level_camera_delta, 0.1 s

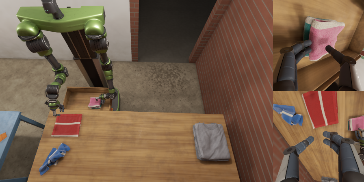R -645 1183 399, 1 98 -21, 18 21 96, 24, tips 0 -21 145, 12 20 146, -12 20 147. L -435 1586 680, -55 84 -2, -84 -55 2, 38, tips 0 28 146, 12 -27 147, -12 -27 147. Base. Camera 2293, 0 89 46, 100 0 0

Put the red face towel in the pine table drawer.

R500500500500500500499t500500500i500500500m500500500 L520475501500500495499t500500500i500500500m500500500 B500500500
